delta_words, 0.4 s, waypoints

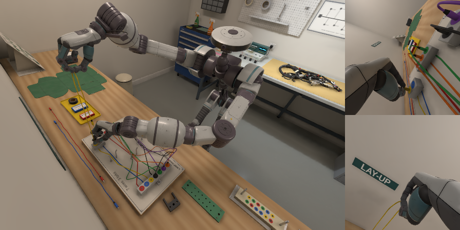R -336 307 528, -29 91 -31, -62 -42 -66, 0, tips 23 50 134, 28 64 136, 9 56 78. L -335 701 523, -57 76 -30, 70 26 -66, 0, tips 16 -50 152, 24 -69 155, 9 -55 79. Base. Camera 777, 7 67 74, 99 -11 0

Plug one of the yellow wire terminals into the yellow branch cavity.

R left 1 down 1 near 1 tipaway 0 open 1t505522486i504480486m500500500 L right 1 up 5 tipright 1 open 12t506514501i499489499m500502509 B500500500
